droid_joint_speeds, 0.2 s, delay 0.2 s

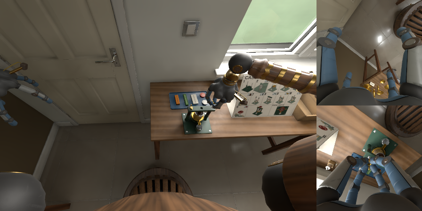R joints 74 82 -102 128 77 -85 -20, 514 -343 208, 0 0 -100, 26 96 0, 10, tips 0 -14 179, 14 0 178, 0 16 179, -15 0 179. L joints -90 -66 109 111 73 -115 103, 500 609 315, 0 0 -100, 0 -100 0, 195, tips 0 110 179, 110 0 179, 0 -110 179, -110 0 179. Torso joints 383. Base. Camera 105 -2 854, 54 -3 -84, -5 -100 0

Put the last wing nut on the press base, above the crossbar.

[0.00, 0.00, -0.01, 0.00, -0.01, 0.00, 0.00, 1.00, 0.000, 0.000, 0.000, 0.000, 0.000, 0.000, 0.000, 0.000, 0.000, 0.000, 0.000, 0.000, 0.00, 0.00, 0.00, 0.00, 0.00, 0.00, 0.00, 0.00, 0.000, 0.000, 0.000, 0.000, 0.000, 0.000, 0.000, 0.000, 0.000, 0.000, 0.000, 0.000, 0.000, 0.000, 0.000, 0.00]
